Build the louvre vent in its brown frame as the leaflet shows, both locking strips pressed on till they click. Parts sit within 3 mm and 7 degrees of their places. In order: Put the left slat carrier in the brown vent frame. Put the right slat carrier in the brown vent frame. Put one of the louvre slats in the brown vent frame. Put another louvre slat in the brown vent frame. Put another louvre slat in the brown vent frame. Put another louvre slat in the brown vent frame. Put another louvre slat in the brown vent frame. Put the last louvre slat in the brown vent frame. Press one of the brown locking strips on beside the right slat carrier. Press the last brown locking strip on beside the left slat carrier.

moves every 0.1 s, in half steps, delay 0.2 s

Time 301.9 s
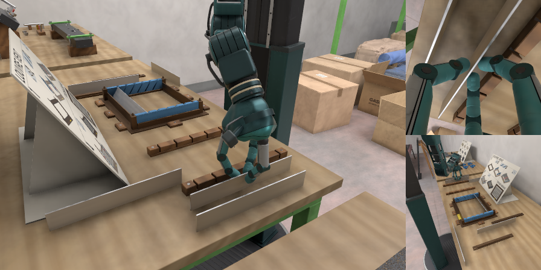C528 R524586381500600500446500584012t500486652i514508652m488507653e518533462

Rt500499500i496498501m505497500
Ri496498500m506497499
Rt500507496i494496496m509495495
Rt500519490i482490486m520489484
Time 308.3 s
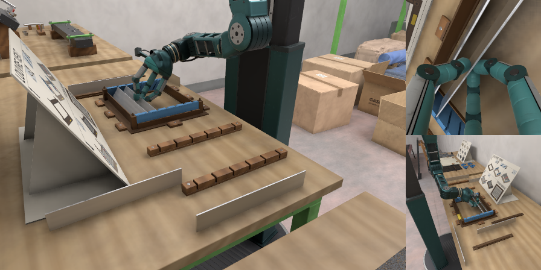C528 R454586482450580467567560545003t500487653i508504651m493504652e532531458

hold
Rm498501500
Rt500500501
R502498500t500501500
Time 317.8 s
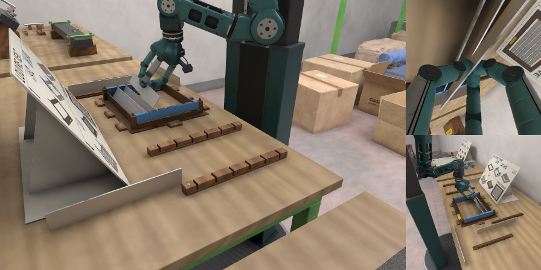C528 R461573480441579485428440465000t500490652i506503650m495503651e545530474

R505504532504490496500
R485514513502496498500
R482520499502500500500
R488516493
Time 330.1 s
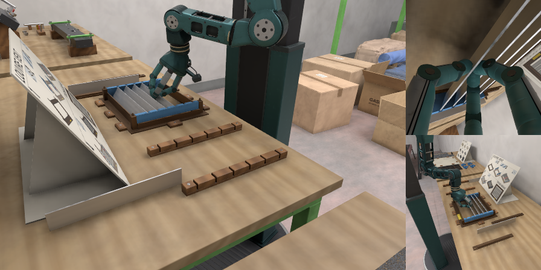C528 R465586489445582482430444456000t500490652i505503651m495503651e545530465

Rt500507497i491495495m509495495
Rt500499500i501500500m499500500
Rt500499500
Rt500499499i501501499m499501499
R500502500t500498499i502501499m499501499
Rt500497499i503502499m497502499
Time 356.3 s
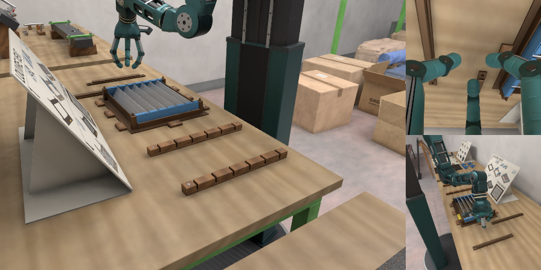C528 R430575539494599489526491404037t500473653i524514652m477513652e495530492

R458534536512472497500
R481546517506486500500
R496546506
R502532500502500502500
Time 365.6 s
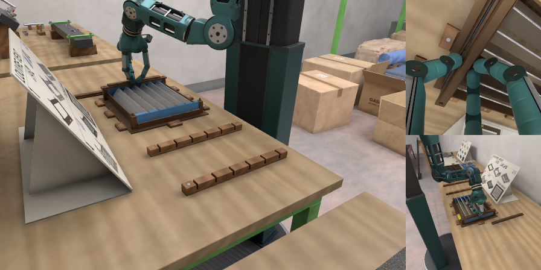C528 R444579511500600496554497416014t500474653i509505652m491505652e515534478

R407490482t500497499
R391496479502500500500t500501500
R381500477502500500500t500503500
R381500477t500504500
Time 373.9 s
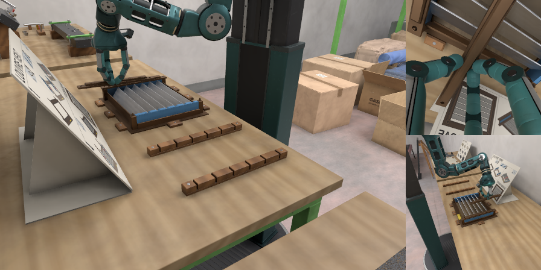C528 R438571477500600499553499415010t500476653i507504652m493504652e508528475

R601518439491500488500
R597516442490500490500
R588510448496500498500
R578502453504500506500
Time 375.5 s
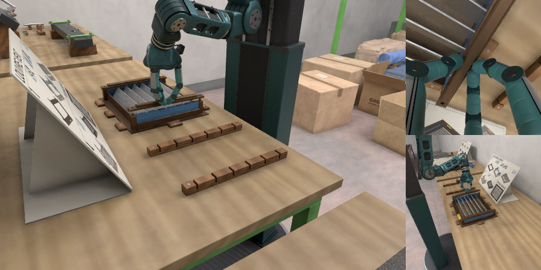C528 R476577456503600499553498416010t500476653i507504652m493504652e530527488

R502510500i495496497m504496498
R502512500i494495496m505495496
R500510500t500510496i493494495m509495494
R500508500i493494495
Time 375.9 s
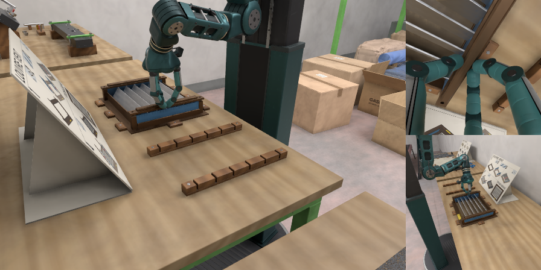C528 R476579456505600499554497416010t500476653i507504652m493504652e530527487

Rt500511496i492494495m510494494
Rt500512495i491493494
Ri491493494
Ri491493494
R500510500i491493494m511494493
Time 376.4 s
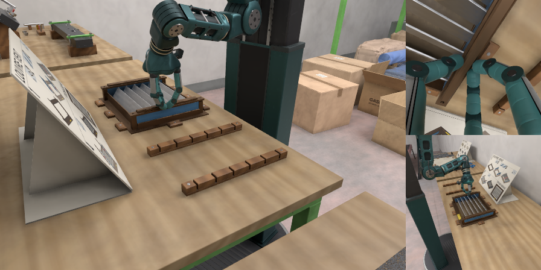C528 R476580456505600499554497416009t500476653i507504652m493504652e530527487

R500516500i491493494
R500520500i491493494
R500524500t500510497
R500524500
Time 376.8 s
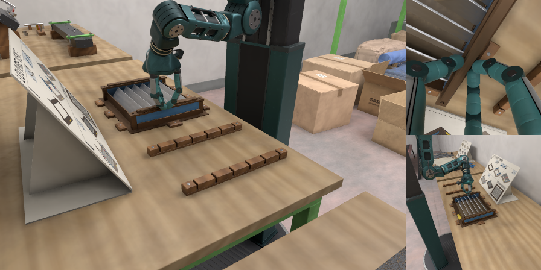C528 R476580456504600499554497416009t500477652i507504652m493504652e530527487

R500522500
R500514500
R500506500
R500500500
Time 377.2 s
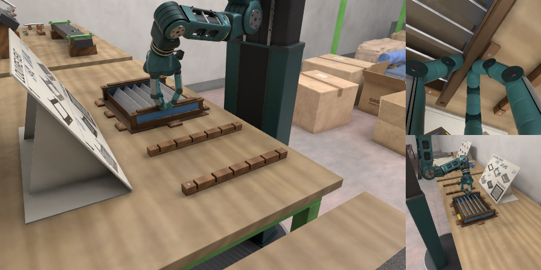C528 R476581456503600499554498416009t500476652i506504652m494504651e530527487

R500494500
R500494500
hold
hold
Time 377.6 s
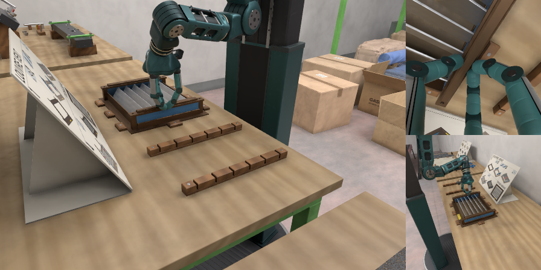C528 R476580456505600500554497416009t500476653i506504652m494504652e530527488

R500498500t500506498i495497497m505497497
R500502500t500500499i500500501m500500501
Rt500499500i501501500m499501500
R500500500t500498500i502501500m498501500
R500490498498500498500t500498500i502501499m498501499
R502478500494500496500t500501500i500500499m500500499
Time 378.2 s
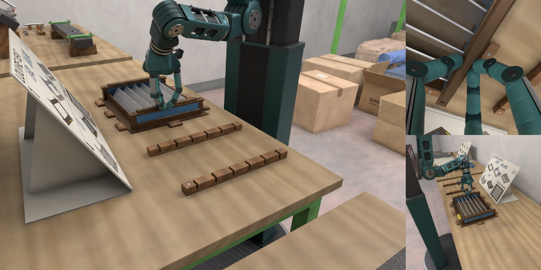C528 R476580456505600499554497416011t500475653i507504653m493504653e530527487

R506466504483500487500t500496500i506503500m494503500
R514460511473500481500t500490500i516509501m485509501
R521444517463502484500t500485500i520512501m480512501
R525432517458502490500t500485500i520512501m480512501
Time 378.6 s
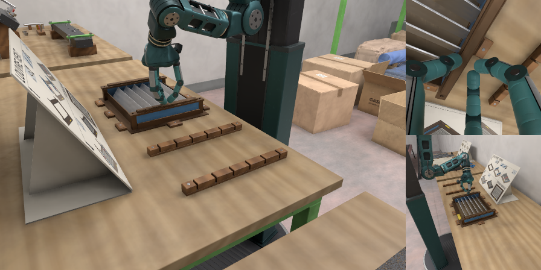C528 R477575456511599491553486416017t500473653i510506652m490506651e531527487

R523440515466500498500t500491499
R520458509478500503500t500498500
R512478505t500502500
R502492502498500500500t500504500
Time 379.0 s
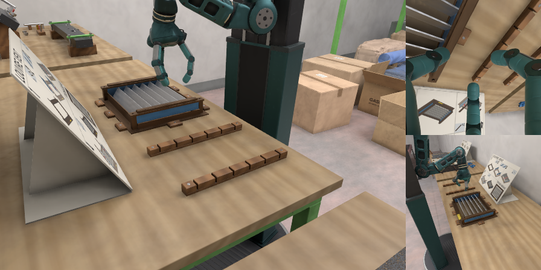C528 R482562459516592466551462423060t500457653i531518653m469518653e540525484

R498500500t500504500
hold
hold
hold
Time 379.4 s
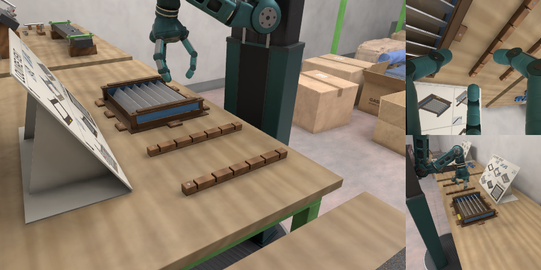C528 R483560459516592463551461424060t500461653i533519653m467519653e542525483

hold
hold
hold
hold
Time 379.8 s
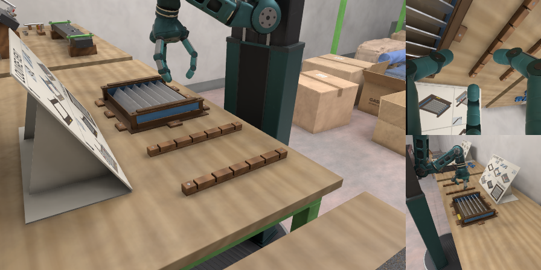C528 R483560459516592463551461424059t500462653i533519653m467519653e542525483

hold
hold
hold
hold
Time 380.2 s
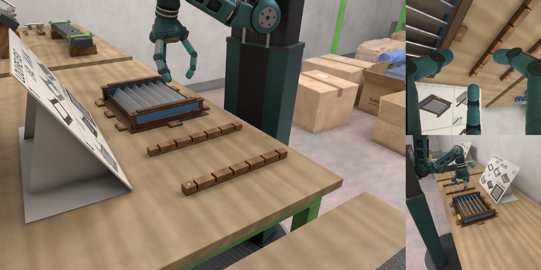C528 R483561459516592463551461424059t500462653i533519653m467519653e542525483

hold
hold
hold
hold
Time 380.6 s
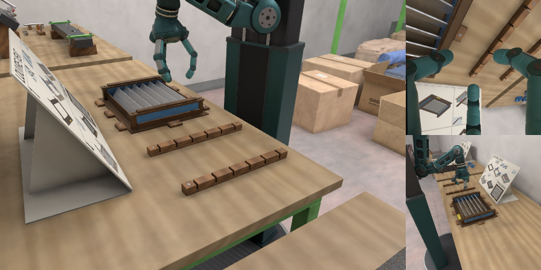C528 R483560459516592463551461424059t500462653i533519653m467519653e542525483

done
